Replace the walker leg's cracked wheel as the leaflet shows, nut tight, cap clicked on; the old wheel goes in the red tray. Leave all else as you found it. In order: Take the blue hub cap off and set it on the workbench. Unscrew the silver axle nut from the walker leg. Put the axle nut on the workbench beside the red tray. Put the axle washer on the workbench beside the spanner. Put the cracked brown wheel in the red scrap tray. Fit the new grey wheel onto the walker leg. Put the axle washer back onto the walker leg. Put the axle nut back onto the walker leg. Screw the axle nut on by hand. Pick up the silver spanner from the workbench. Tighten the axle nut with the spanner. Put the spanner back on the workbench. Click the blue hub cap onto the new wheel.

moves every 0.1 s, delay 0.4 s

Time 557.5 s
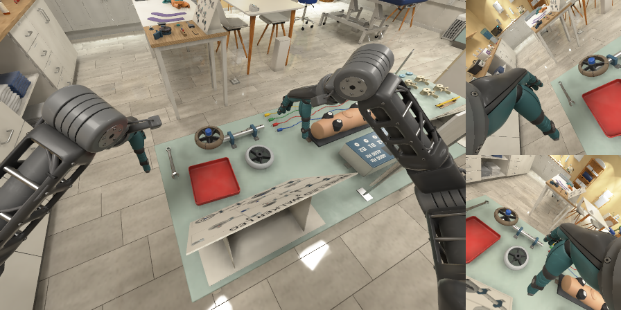C552 R544590351500600501459499591096t515488623i521606624m504606625r487607622e618593289 L442593324499600500541500409096t515512623i521394624m504394625r487393622e399580235 E476552

hold
R500498500 L500498500
R500493500e500493500 L500493500e500493500
R500485500e500485500 L500485500e500485500
R500479501e500479500 L500478500e500479500
R500474500e498477502 L500474500e501476501
R500474500e498477502 L500474500e501476501
R500476500e499478501 L500476500e500477501
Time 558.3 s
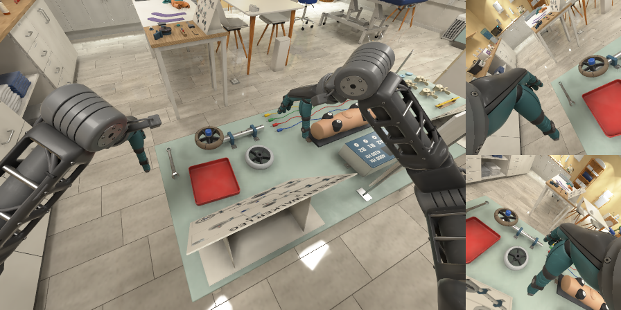C552 R544587351500600501459499591096t515488623i521606624m504606625r487607622e618591290 L442590324499600500541500409096t515512623i521394624m504394625r487393622e399578235 E476552

R500480500e500480500 L500480500e500480500
R500481500e500480500 L500481500e500481500
R500480500e500480500 L500481500e500481500
R500480500e500480500 L500481500e500480500
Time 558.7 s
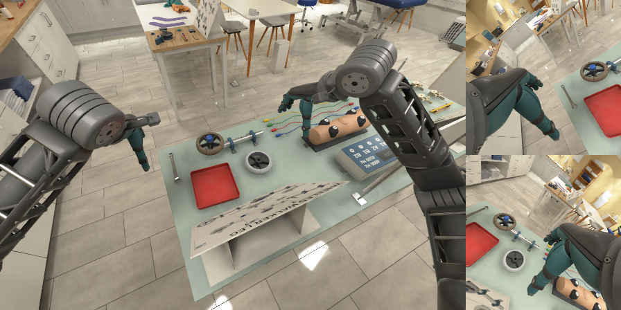C552 R541582352500600501459499591096t515488623i521606624m504606625r487607622e615587291 L439585325499600500541500409096t515512623i521394624m504394625r487393622e397573237 E476552

R500480500e500480500 L500480500e500480500
R500481500e500480500 L500481500e500480500
R500481500e501480499 L500481500e500481500
R500483500e501480498 L499483500e499481499
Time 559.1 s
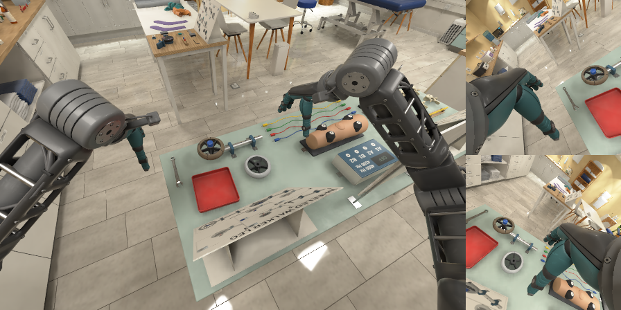C552 R545585352500600501458499591096t515488623i521606624m504606625r487607622e619589292 L443588324499600500542500409096t515512623i521394624m504394625r487393622e401576235 E476552

R500487500e503482497 L500487500e499483498
R500493500e502489498 L500493500
hold
hold
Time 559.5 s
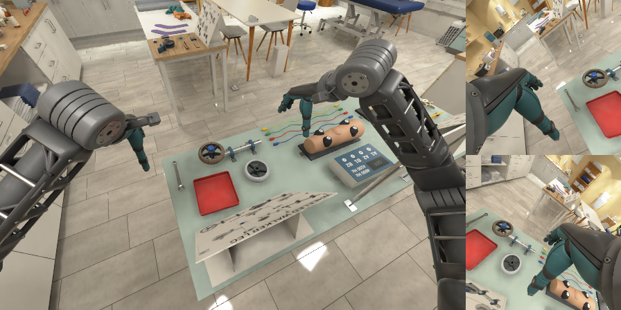C552 R546588350500600501459499591096t515488623i521606624m504606625r487607622e620592288 L444591323499600500540500409096t515512623i521394624m504394625r487393622e401579235 E476552

hold
hold
hold
B500500505
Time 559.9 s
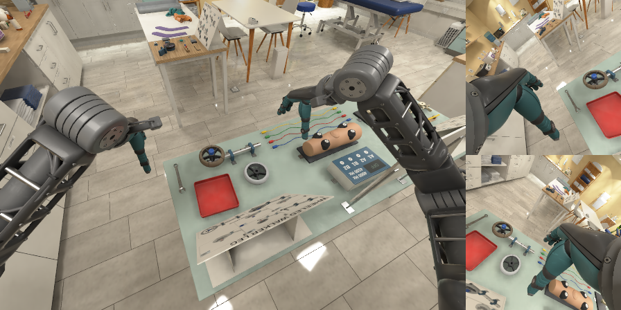C552 R546591350500600501459499591096t515488623i521606624m504606625r487607622e620594288 L444594324499600500540500408096t515512623i521394624m504394625r487393622e400581235 E476552

B500500514
B500501527
B500501539
L499500500 B500502551
B500502560
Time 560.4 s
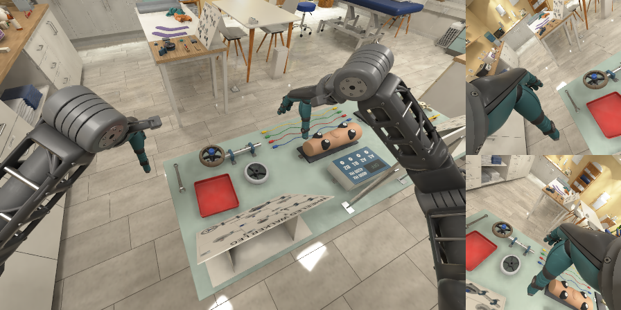C552 R545590351500600501458499591096t515488623i521606624m504606625r487607622e619593290 L443593324499600500541500409096t515512623i521394624m504394625r487393622e400581234 E476552

B500502568
B500502573
B501502577
B501502579
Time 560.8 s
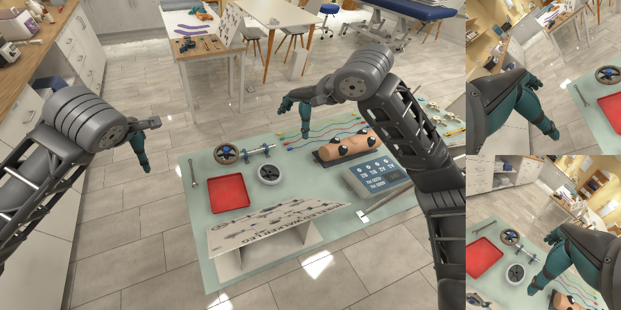C552 R537587355500600501455499589096t515488623i521606624m504606625r487607622e612590298 L436590323499600500545500411096t515512623i521394624m504394625r487393622e397577229 E476552

B501502580
B501502577
B501502573
B501502566
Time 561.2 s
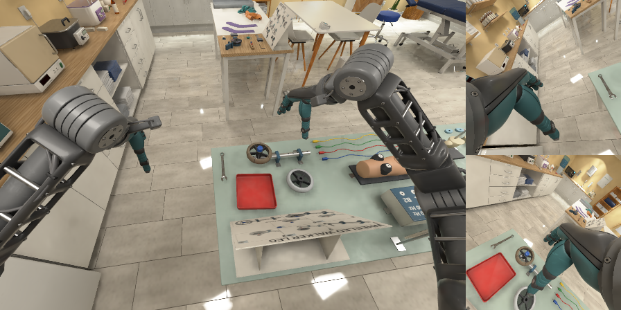C552 R535590353500600501453499588096t515488623i521606624m504606625r487607622e610593299 L435593320499600500546500411096t515512623i521394624m504394625r487393622e397580225 E476552

B501502559
B500501549
B500501538
B501500526
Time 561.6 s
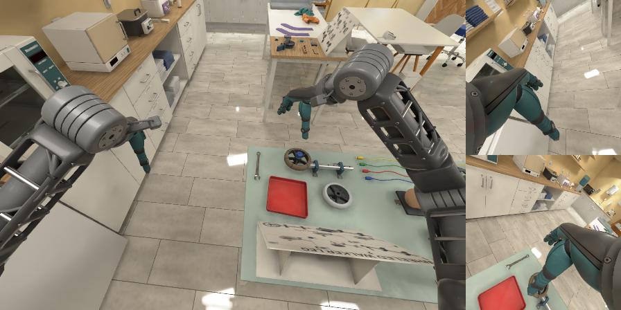C552 R537589351500600501455499589096t515488623i521606624m504606625r487607622e612592295 L436592320499600500545500411096t515512623i521394624m504394625r487393622e396579226 E476552

B501500513
hold
hold
hold
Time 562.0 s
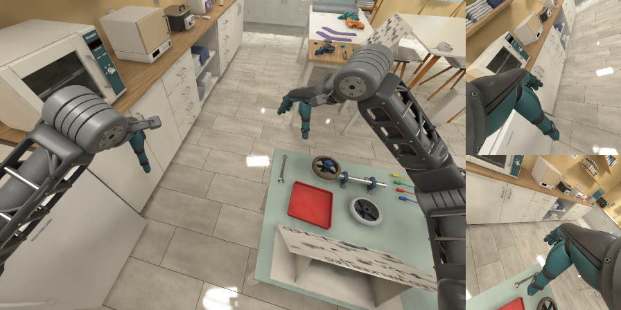C552 R541592353500600501457499590096t515488623i521606624m504606625r487607622e616595293 L440595323499600500543500410096t515512623i521394624m504394625r487393622e398583233 E476552

hold
hold
hold
E490499
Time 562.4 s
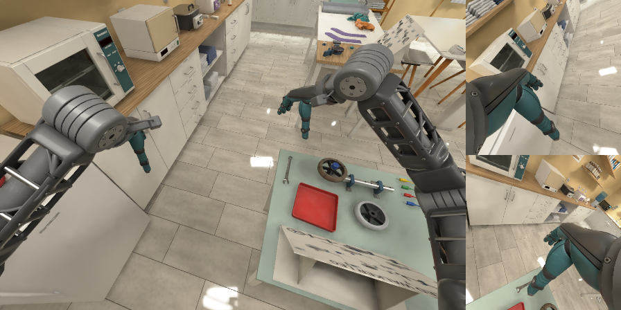C551 R544591353500600501459499591096t515488623i521606624m504606625r487607622e618593292 L442594327499600500541500409096t515512623i521394624m504394625r487393622e399581238 E476552

E465495
E431490
E402486
E389484
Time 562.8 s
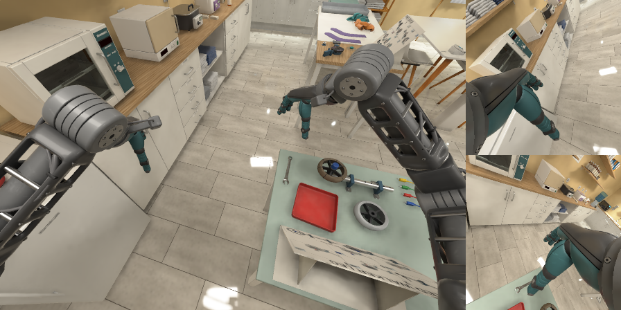C551 R544591353500600501459499591096t515488623i521606624m504606625r487607622e618593292 L441594326499600500541500409096t515512623i521394624m504394625r487393622e399581238 E476552

E396485
E423489
hold
hold
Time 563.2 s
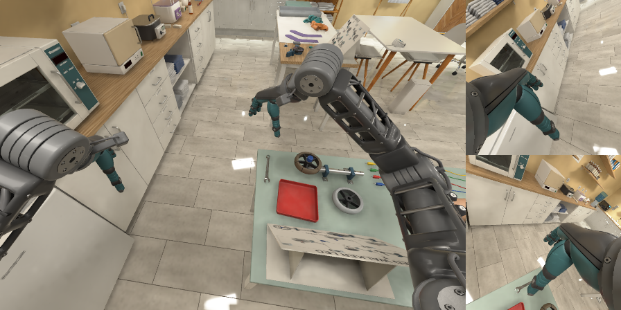C551 R523588360500600501444499583096t515488623i521606624m504606625r487607622e607591311 L427591316499600500556500417096t515512623i521394624m504394625r487393622e399578221 E459550

hold
hold
hold
hold
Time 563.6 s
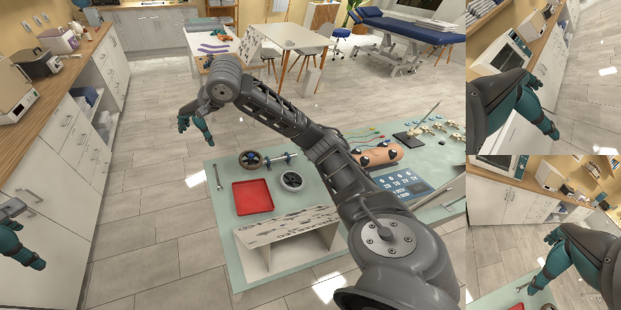C547 R469590359499600501416499554096t515488623i521606624m504606625r487607622e565593347 L398593280499600500584500446096t515512623i521394624m504394625r487393622e410580182 E441547

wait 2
Ri501500500r500492501
Ri502500500m501500500r500462496
Rm502500500r502438471
Ri502500500m502500500r502448450
Rr503475455
Rr501496475
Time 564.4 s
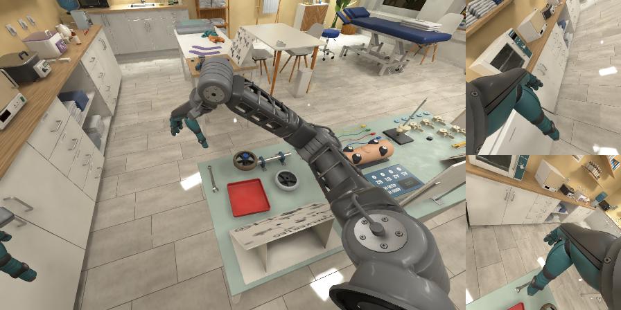C547 R464590357499600501414499550096t515488623i522605624m504606625r487600622e560593350 L396593276499600500586500449096t515512623i521394624m504394625r487393622e412580179 E440547

hold
Rr500501496
hold
R500502502500502500500
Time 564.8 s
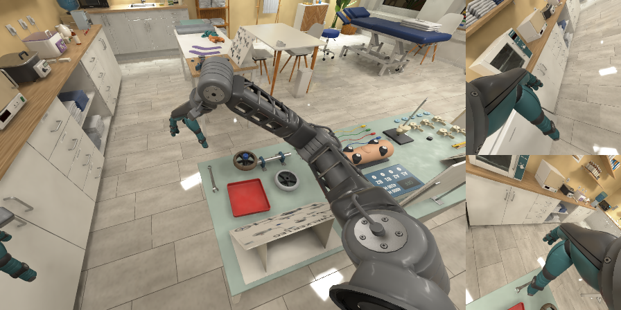C547 R464590357499600501414499550096t515488623i524605624m506606625r490539572e560593350 L396593276499600500586500449096t515512623i521394624m504394625r487393622e412580179 E440547

R500506505500504499500e504495501
R501512508500507498500e509490502
R502516513500510498500e511488502
R504521517500514498500e513488501
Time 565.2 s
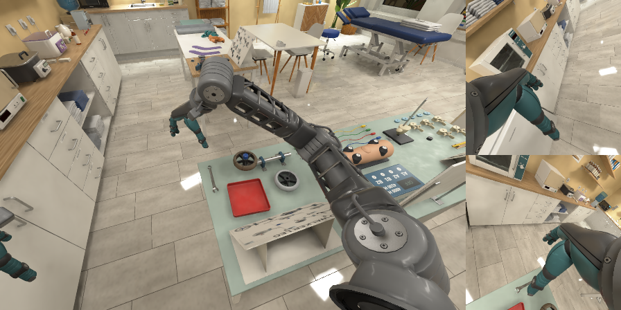C547 R464590357499600501414499551096t515488623i524605624m506606625r490540566e560593350 L396593276499600500586500449096t515512623i521394624m504394625r487393622e412580179 E440547

R508525522499517498500e517484501
R514530527500519498500e521483500
R520533532500521498500e523482499
R526536535501522499500e526482497
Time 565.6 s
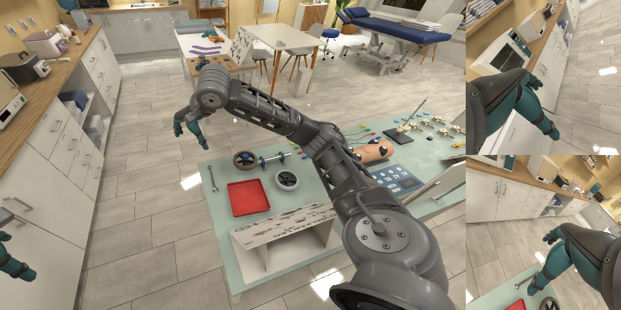C547 R465596363502600500422502563096t515488623i524605624m506606625r490540566e564588351 L396593276499600500586500449096t515512623i521394624m504394625r487393622e412580179 E440547

R534537539501524500500e526481496
R542538540501525500500e528482494
R548537539501525500500e528484493
R552537536501524501500e528486490
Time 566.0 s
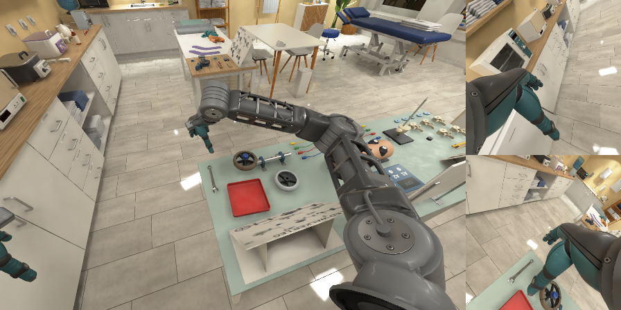C547 R472610376505600499444504583096t515488623i524605624m506606625r490540566e573581350 L396593276499600500586500449096t515512623i521394624m504394625r487393622e412580179 E440547

R555535533502523501500
R556533528502521501500
R552528523502519501500
R546524517501516501500e519495490 Le501500500
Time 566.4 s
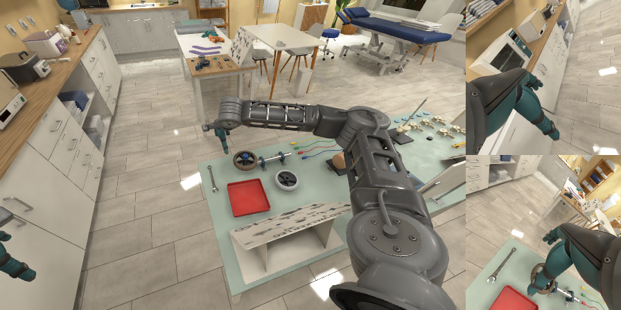C547 R492626392503600498477503597096t515488623i524605624m506606625r490540566e585574347 L396593276499600500586500449096t515512623i521394624m504394625r487393622e412580179 E440547

R538518513501513501500e515498492
R528513508501510502500e511498494
R518509504500506501500e508499497
R507504502500502500500
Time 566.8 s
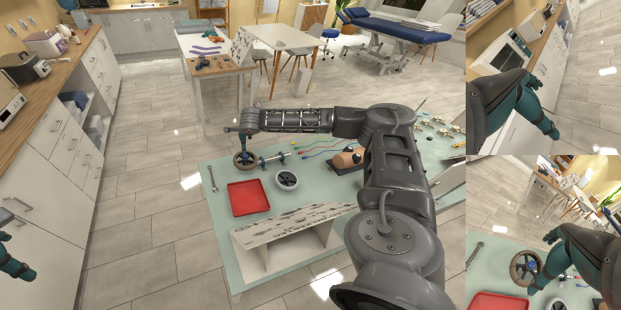C547 R514639402502600499505501600096t515488623i524605624m506606625r490540566e594570343 L396593276499600500586500449096t515512623i521394624m504394625r487393622e412580179 E440547

hold
hold
hold
R494508501t500509501i500488501m500491500
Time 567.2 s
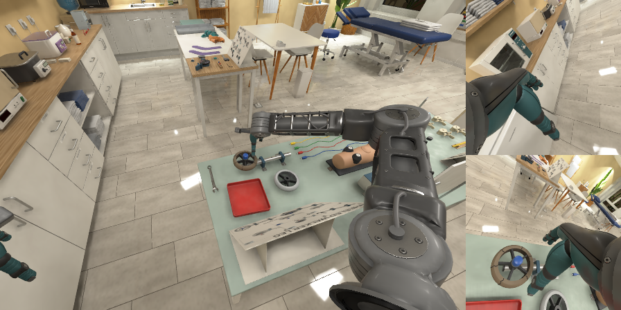C547 R522642405500600500515500599096t515488623i524605624m506606625r490540566e598569341 L396593276499600500586500449096t515512623i521394624m504394625r487393622e412580179 E440547

R488516502t500512501i500485501m500488500
R484520502t500514501i500487500m500488500
R485520502t500512500i500489500m500488500
R486520502t500512500i500488500m500488500
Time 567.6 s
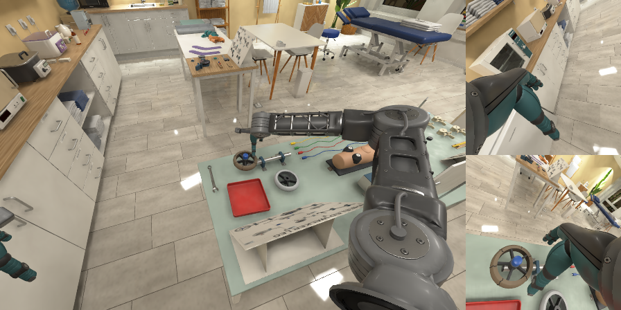C547 R521644405500600500515500599096t515490624i524602625m506604625r490540566e597570341 L396593276499600500586500449096t515512623i521394624m504394625r487393622e412580179 E440547

R488519502t500512500i500488500m500488500
R492517502t500511500i500490500m500488500
R496516501t500509500i500495500m500493500
R499515500t500502500i500497500m500495500
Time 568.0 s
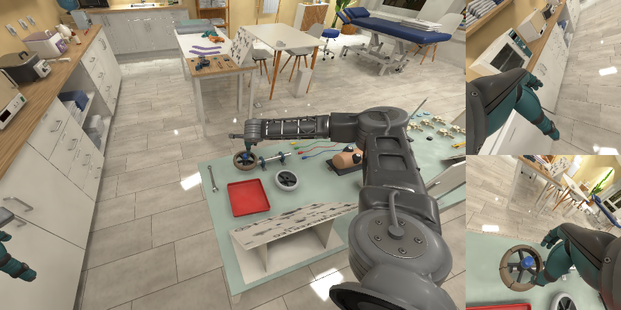C547 R515652406500600500515500599063t515507624i524583626m506587625r490540566e590574345 L396593276499600500586500449096t515512623i521394624m504394625r487393622e412580179 E440547

R500514500t500502500m500497500
R501508500t500502500i500497500
Rt501513498i499493499m500494498r500500497
R500500500t500505499i500498499m500497499r500500499
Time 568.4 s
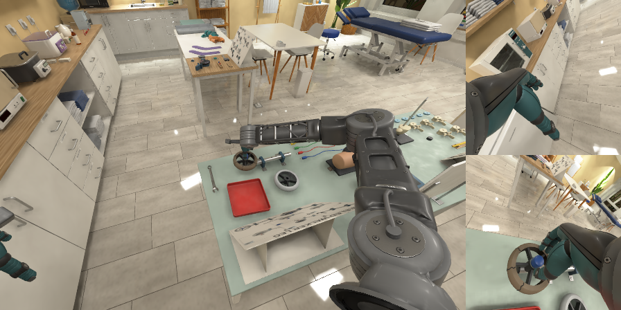C547 R513659406500600500515500599041t515518624i524574625m506576625r490540566e586576347 L396593276499600500586500449096t515512623i521394624m504394625r487393622e412580179 E440547

Rt500503500i500495500m500496500
Rt499501501m500497501r500500502
Rm500497501r500500501
Rt500503500i500496500m500496500
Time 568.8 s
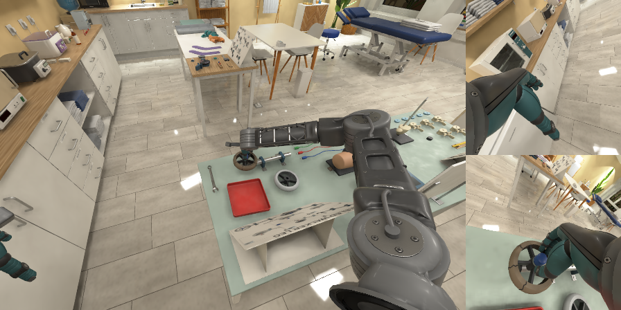C547 R513661406500600500515500599028t516526623i523569625m506570624r490541565e586576347 L396593276499600500586500449096t515512623i521394624m504394625r487393622e412580179 E440547

Rt500504500i500495500m500495500
Rt501500500i500495500m500495500
Rt500499500i500501500m500495500
Rt500501500i500498500m501500500
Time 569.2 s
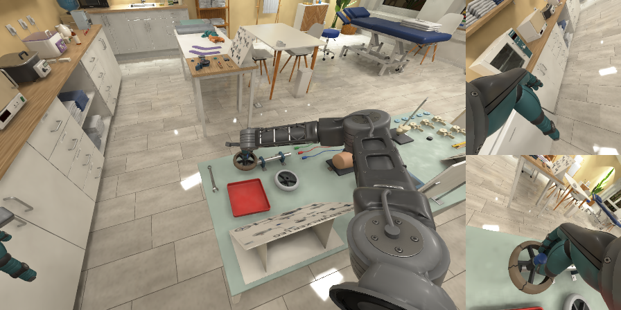C547 R513661406500600500515500599024t515527624i524565625m506567625r490540566e586576347 L396593276499600500586500449096t515512623i521394624m504394625r487393622e412580179 E440547

Rt501514497i499493498m500496498r500500499
Rt502523493i498488496m500492496r500500497
Rt502523493i498488496m499490496
Rt503522493i498488496m499490496r500500497
Rr500500497
hold
